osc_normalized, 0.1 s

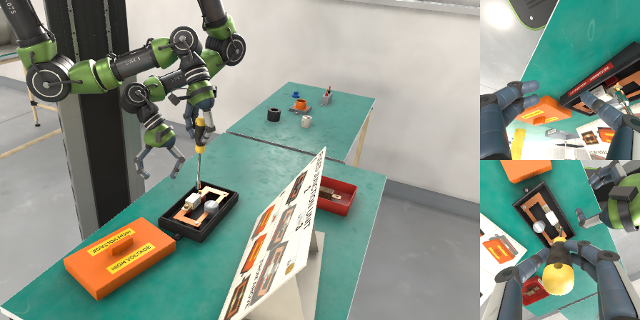R 298 188 231, -4 0 -100, -99 -15 4, 22, tips 0 -22 145, 12 15 145, -12 19 145. L 225 94 80, 37 -17 -91, 42 91 0, 59, tips 0 39 137, 12 -38 138, -12 -37 138. Base. Camera 1154 -188 685, -75 44 -49, 48 87 6

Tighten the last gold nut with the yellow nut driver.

[0.005, 0.000, -0.006, 0.004, 0.008, 0.302, 0.90, 0.000, 0.000, 0.000, 0.000, 0.000, 0.008, 0.000, 0.006, 0.008, 0.000, 0.000, 0.000, 0.000, 0.000, 0.000, 0.06, 0.000, 0.000, 0.000, 0.000, 0.000, 0.000, 0.000, 0.000, 0.000, 0.000, 0.000, 0.000]
